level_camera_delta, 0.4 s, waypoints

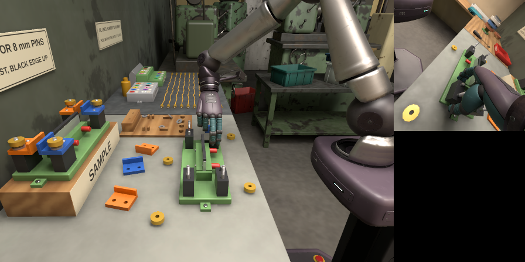R 59 353 692, 1 100 1, 1 1 -100, 70, tips 15 4 125, 24 89 126, 6 89 125, -10 41 62, -21 40 56. Base. Camera 408, 0 44 90, 100 -1 0

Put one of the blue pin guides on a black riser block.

R498477499500502500499t500501500i500500500m500500500r500500503l500500502 B500500500
